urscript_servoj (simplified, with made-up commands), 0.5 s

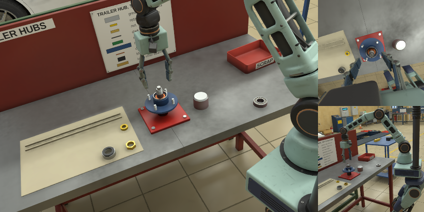R joints -12 30 -1 86 1 63 25, 559 105 1025, 1 1 -100, -25 -97 -1, 78. Torso joints 358. Base. Camera -215 567 1619, 68 -39 -62, -59 -80 -13
servoj([-0.2019, 0.5192, -0.0141, 1.5085, 0.0180, 1.1050, 0.4373])
rq_move(111)
set_torso([0.358])
set_base([0.000, 0.000, 0.0000])

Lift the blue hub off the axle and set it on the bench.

servoj([-0.2001, 0.6123, -0.0159, 1.5861, 0.0159, 0.9343, 0.4337])
set_base([0.000, 0.000, -0.0001])
